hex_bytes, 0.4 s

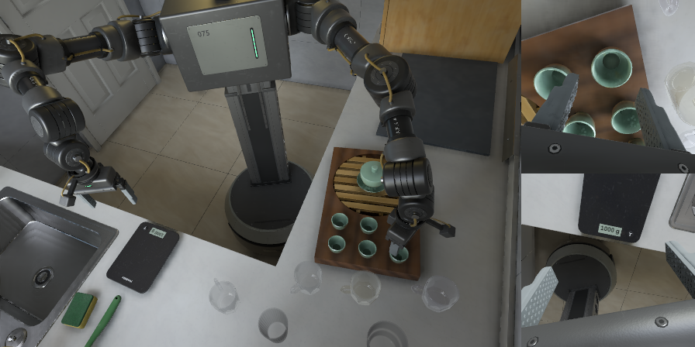R -524 713 516, 0 100 0, -100 0 -1, 110. L 238 882 416, 0 100 0, -70 0 -71, 58. Base. Camera 1010, -12 78 61, 99 16 0

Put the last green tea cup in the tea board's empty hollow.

8008008008008008000005E16C8599800800800450800800800
